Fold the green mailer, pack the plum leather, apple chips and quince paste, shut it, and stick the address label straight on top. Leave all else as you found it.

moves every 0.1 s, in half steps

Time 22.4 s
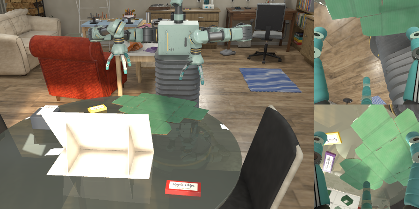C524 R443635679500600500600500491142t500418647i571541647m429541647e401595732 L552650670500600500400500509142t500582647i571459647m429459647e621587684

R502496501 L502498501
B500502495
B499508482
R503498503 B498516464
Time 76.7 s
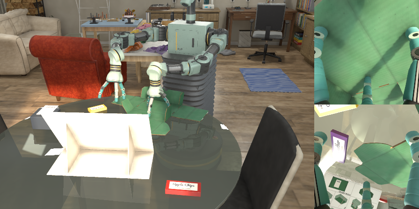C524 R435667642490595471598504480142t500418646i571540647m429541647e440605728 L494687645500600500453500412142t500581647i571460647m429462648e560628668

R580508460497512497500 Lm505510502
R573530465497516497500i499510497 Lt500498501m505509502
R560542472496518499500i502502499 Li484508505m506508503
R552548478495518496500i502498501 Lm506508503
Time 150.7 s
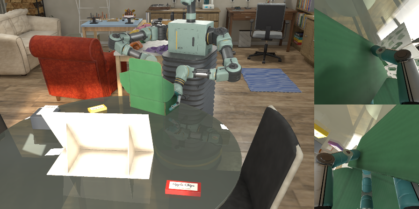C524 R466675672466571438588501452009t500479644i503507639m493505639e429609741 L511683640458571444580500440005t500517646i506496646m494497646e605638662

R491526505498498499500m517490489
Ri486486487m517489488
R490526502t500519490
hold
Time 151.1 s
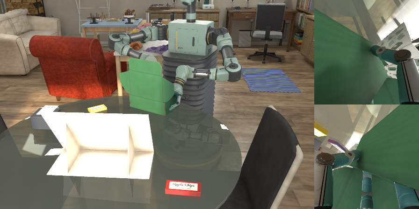C524 R466675673467569436589500454009t500480643i503508639m493506639e428610742 L511683640458571444580500440005t500517646i506496646m494497646e605638662

hold
hold
R497512500t500510496i492492494m509494495e506494492
R503500497t500500501i499500500m501500500e506484489
R504498495t500498500i501500500m499500500e506486489
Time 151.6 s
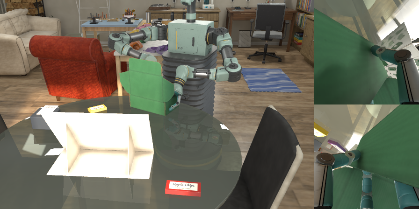C524 R466675673466570436589500454010t500480643i503508640m492506640e428609742 L511683640458571444580500440005t500517646i506496646m494497646e605638662

R504500495t500497500i502501500m498501500
R503506497t500497499i503501500m498502500
R500516497504500498500i504501500m498502500
R500524497t500498500i505500501
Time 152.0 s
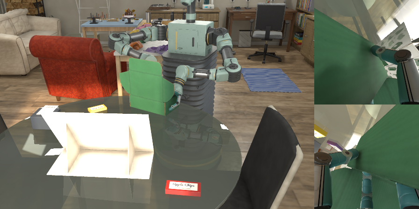C524 R466676672467571438588500453018t500475643i504512639m489508640e429609741 L511683640458571444580499440005t500517646i506496646m494497646e605639662

R498528496505500497500t500499500i506499501
R500528497505500497500i506499502
R498526496i506498502
R498526496504498498500i505498502
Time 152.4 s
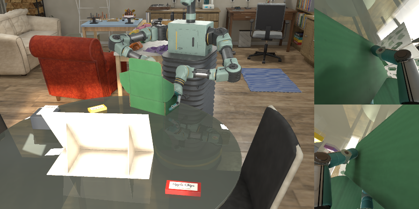C524 R466680671468573439588500453021t500474643i507512639m488508640e429611740 L511683640458571444580499440005t500517646i506496646m494497646e605639662

R498526496504498498500t500501500
Ri504497502
hold
R497512500t500494503i512497507m489504506
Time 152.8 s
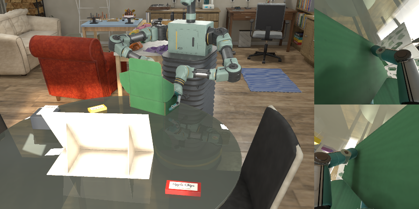C524 R466682671470574440589500454021t500473644i506513639m488509640e429612741 L511683640458571444580500440005t500517646i506496646m494497646e605639662

Ri511497507
Ri510496506
Ri505494504
Ri503494503m499501501
Ri503493502
Ri501492501
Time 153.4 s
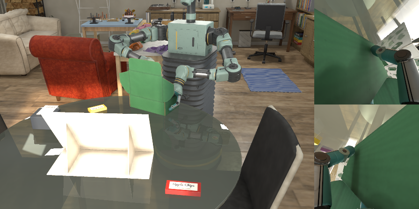C524 R467682671471575441589499455034t500467647i509514646m477513647e429612741 L511683640458571444580500440005t500517646i506496646m494497646e605639662

Ri500492501
Ri500492501
Ri500491501
Ri499491500
Ri498490500
Ri497490499
Ri497489499
Rt500506498i494488494m508495497
Rt500518494i482480484m521488489
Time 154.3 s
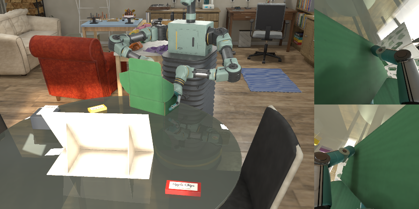C524 R467682671472576441590499456031t500468646i506512648m478512646e429612741 L511683640458571444580500440005t500517646i506496646m494497646e605639662

Rt500527489i471475472m531482480
Rt500525488i472474470m527484480
Rt500525488i476476475m523486483
Ri476477474
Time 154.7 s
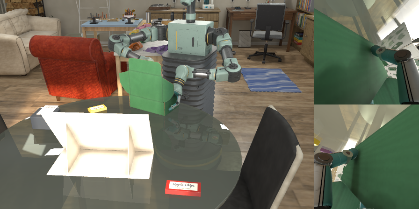C524 R466682671471576441589499455014t500475645i498507643m488505642e429612741 L511683640458571444580500440005t500517646i506496646m494497646e605639662

R500506497i476480475
Rm523491485
Rt500522489i476483476m524492485
hold
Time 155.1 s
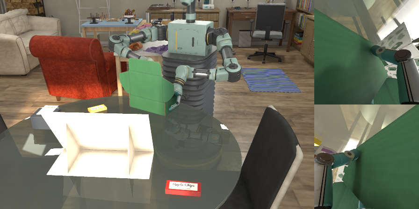C524 R465683671470575441589500455008t500478644i498500642m489500640e429612741 L511683640458571444580499440005t500517646i506496646m494497646e605639662

hold
Ri475485476
R504504498t500520490m524494485
R500504500
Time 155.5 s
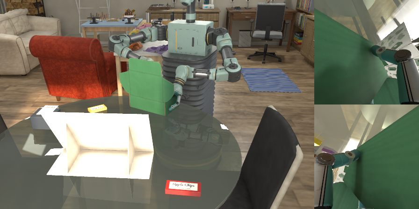C524 R465683671469575441589500454007t500479644i499499643m489499640e429612741 L511683640458571444580499440005t500517646i506496646m494497646e605639662

R499504502t500521490
Ri474485475
hold
Rt500520489m525492484
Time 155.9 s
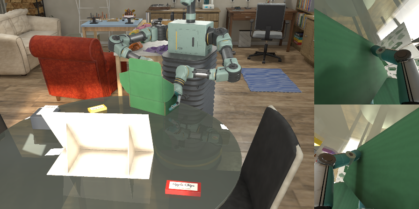C524 R465683672469574441589500455006t500480644i499500643m489500641e429612741 L511683640458571444580499440005t500517646i506496646m494497646e605639662

hold
Ri473483474
hold
R501506498t500518491i476485478m522494487 L502532504
R501514498496502502500t500514494i480488483m518496491 L502524504t500490496i488507492
R501524498493502502500t500511496i483489487m515498494 L502518504m513507493
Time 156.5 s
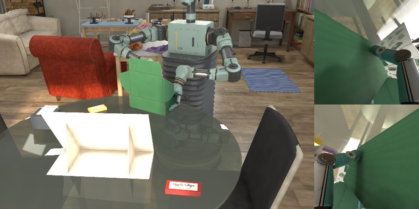C524 R465683672469574440589500454006t500480644i498500644m489500642e429613742 L511683640458572444580500440005t500517646i505496646m494497646e605639662

R501532498491502505500t500509497i486491489m512500495
R500540500491502505500t500507497i487491490m511500496
R498550499488504505500i488492491m510501497 L500518503m512507492
R498556499488504505500t500506498i489492492m509501497
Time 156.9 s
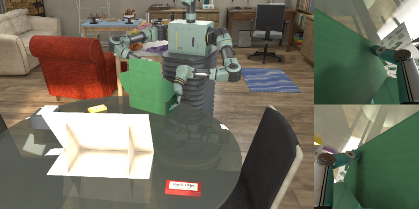C524 R465683671469572439589500455006t500480644i499501645m488500643e429614742 L511683640458571444580500440005t500518646i506496646m494497646e605639662

Rt500505498i490492492
Rm508501497 Li488507492
R500502497500500500500t500505498i490493492 L500502497500500500500
hold
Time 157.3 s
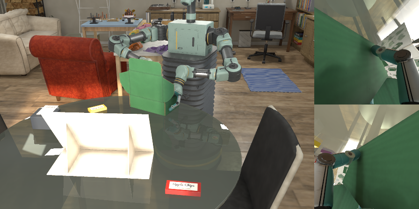C524 R465684672471575441589499455007t500479644i499501645m488501643e428613742 L511683640458572444580500440005t500518646i506496646m494497646e605638662

Rt500506498i490493492m509501497
Li489507492
hold
Rt500505499i491494494m507500498 Lt500492497i491506494m510505494
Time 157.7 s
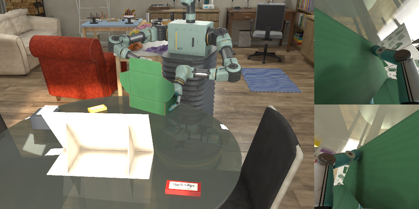C524 R465684671471575441589499455007t500480645i499501645m488501643e428613742 L511683639459572445580500440005t500517646i506496646m494497646e605638661

R502498501t500502499i496497498m503500499 L502500504t500497499i496502498m504502498
R502496501t500499500i501500500m499500500 L500498503t500501500i501500500m499500500
R500488503t500498500i501501500m498501500 L500496503t500502500i502499500m498499500
R499476504t500497500i503501499m497501500 L500490503t500503500i503499500m497499500
R498450509t500496500i503502499m496502500 L503476503t500504500i503498500m496498500
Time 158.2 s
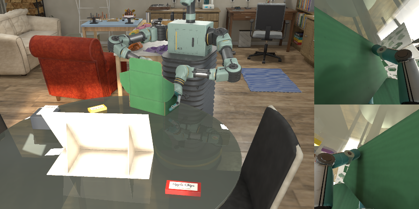C524 R465683671470574440589499455010t500478645i501503646m487502643e428613743 L511683639458572445580500440009t500519647i507495647m493496646e605638661

R498424509t500492501i515507500m493507502 L506456502t500511500i515492500m484491500
R501396511t500494501i524512500m493508502 L507426504t500509500i518490499m481490499
R503380513t500498501i526512499m494508502e497414510 L508398506t500504500i518491498m485492500
R504372517500500500500t500502501i513507501m496505502e497400516 L506376508t500498500i507497500m494497501
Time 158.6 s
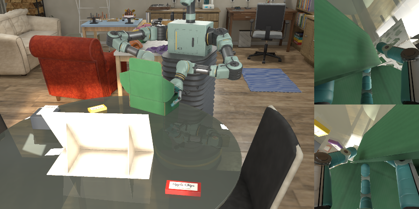C524 R464671672470573439589499455031t500471646i517510645m480508645e426603745 L512675640458571444580500440036t500529647i521487646m479488646e606633660

R499372523501500498500i503501501m498503501e497402526 L509370508i500500501m500500501
R476400548507502495500m499502501 L526378503503502497500i497502501m502501500
R449434575511504493500t500495500i502501500m495504500 L550394499505504494500t500505500i502499500m498498500
R426470599515504491500t500486500i510506500m487508500 L586430490509506489500t500514500i510494500m490494500
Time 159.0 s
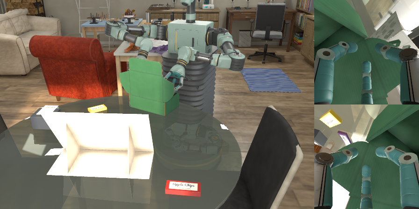C524 R461651679470575441589499454039t500473647i525514646m477513646e423589753 L515653640458572445579500439039t500527647i524486647m476486647e608619657

R417488610516504490500t500479500i518510500m481511500 L612460484511508486500t500521500i518490500m482490500
R416496615519506490500t500479500i519511500m480512500 L632486479513510485500t500522500i519489500m481489500
R420496616521506487500 L640494478514512483500
R425492619526508485500 L641494489517514480500
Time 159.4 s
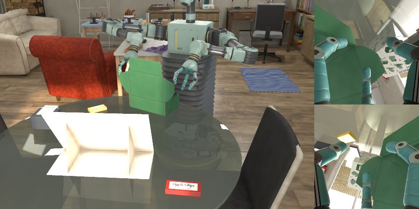C524 R448650697474582450587498451084t500449647i543525646m457525647e415590776 L535649637462579452576498435083t500551647i543475647m457476647e627613659

R432488623528508482500i503502500 L638488502522518477500
R443482626532510480500 L622480528526520472500
R451478628536512478500 L601474550527522470500
R462474624540512476500 L578470572528522466500
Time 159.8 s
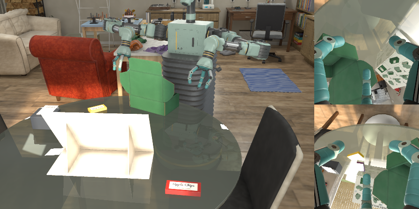C524 R438648718481592465585497447090t500447647i546526646m454527646e413591799 L556647640469589466568496427089t500553647i545474647m455474647e643606666

R469474622542512475500 L558466584528524466500
R475472619543512473500 L545464594529524465500
R477472613542512475500 L539462597529524465500
R483478584531510481500 L537464600529524465500
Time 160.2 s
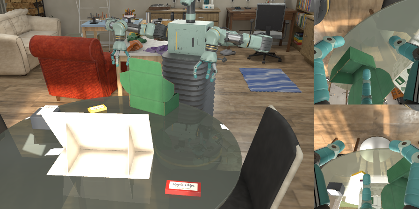C524 R433644738494599488581498441090t500447647i546526646m454527646e414593812 L565642655483597484557497418089t500553647i545474647m455474647e644597667

R492486548519506490500 L535464596528522466500
L527474571522516474500
L517484540
hold
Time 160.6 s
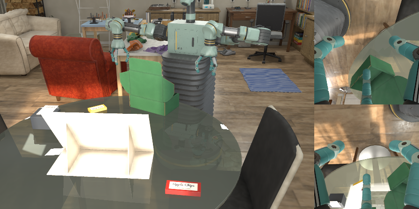C524 R432643744499600496579498439090t500447647i546526646m454527646e415594814 L569637668497600497548499413089t500553647i545474647m455474647e641589666

hold
hold
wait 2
R500496503
R501496506
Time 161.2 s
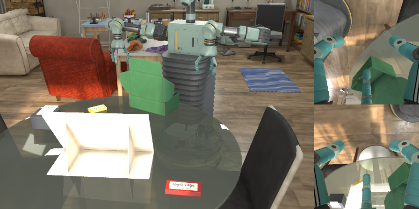C524 R432643744498600496579499439090t500447647i546526646m454527646e415593814 L570637668499600499548500412089t500553647i545474647m455474647e640588666

hold
hold
hold
hold
B500499501
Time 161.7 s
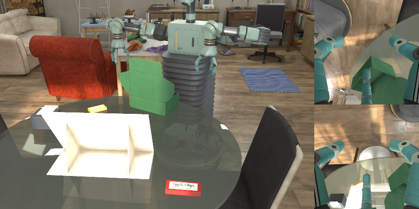C524 R432643745498600496579499439090t500447647i546526646m454527646e415594814 L570637668499600499548500412089t500553647i545474647m455474647e640588666

B501493506
B502484516
B504472528
B505462539
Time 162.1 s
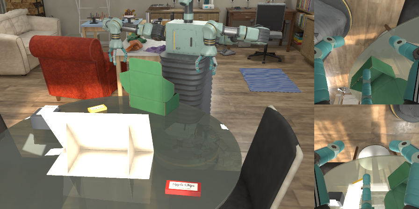C524 R428642740498600496582500443090t500447647i546526646m454527646e409594810 L570637671498600499553500415089t500553647i545474647m455474647e639588671

B507452548
B508445556
B510438562
B511434567
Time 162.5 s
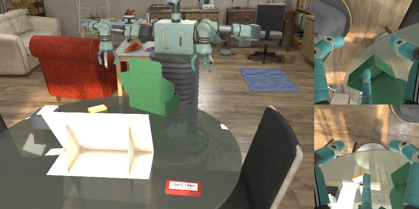C524 R413643727499600496590499456090t500447647i546526646m454527646e385594794 L564637681499600499565500424089t500553647i545474647m455474647e634588690

B512431570
B512430572
B512430571
B512433569
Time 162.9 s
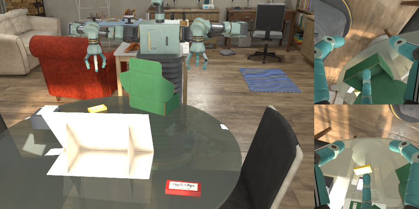C524 R400643709500600496596499472090t500447647i546526646m454527646e359594767 L557637690499600498577500437089t500553647i545474647m455474647e623588714

B511437564
B509443558
L506500502 B507450550
B506459542
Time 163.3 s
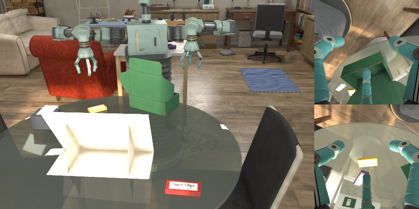C524 R390643688501600496599499490090t500447647i546526646m454527646e341593740 L547637697500600498587500451089t500553647i545474647m455474647e610588732

B504469532
B503480521
B501491510
hold
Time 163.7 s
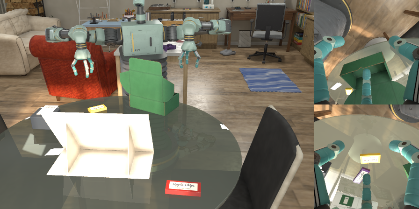C524 R388643682501600496600499495090t500447647i546526646m454527646e335593729 L545637699500600498590500456089t500553647i545474647m455474647e604588739

hold
hold
hold
hold
